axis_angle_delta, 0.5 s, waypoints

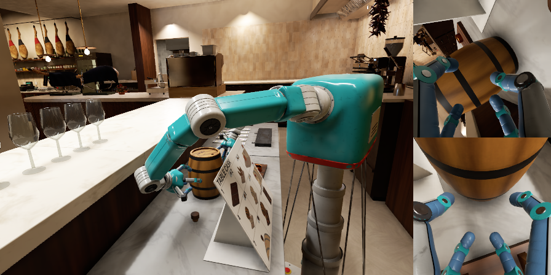R 441 169 101, -2 61 -79, 72 -54 -43, 63, tips 0 -53 123, 52 0 123, 0 24 123, -23 0 124. L 390 445 127, 5 -90 -43, -36 39 -85, 57, tips 0 23 123, 47 0 123, 0 -47 124, -24 0 124. Base. Camera -232 1028 555, 64 -71 -28, -75 -66 -4

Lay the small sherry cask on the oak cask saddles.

right position: 0.1 -0.1 0.0; rotation: -0.03 -0.73 0.68 0.2; thumb: 0.0 0.0 0.1; index: 0.0 0.0 0.0; middle: 0.0 0.0 0.0; ring: 0.0 0.0 0.0
left position: 3.8 -3.4 -3.9; rotation: -0.19 0.91 0.37 25.3; gripper: 5.7; index: 0.0 0.0 0.0; middle: 0.0 0.0 0.0; ring: -0.1 0.0 0.0
base: 0.0 0.0 0.0
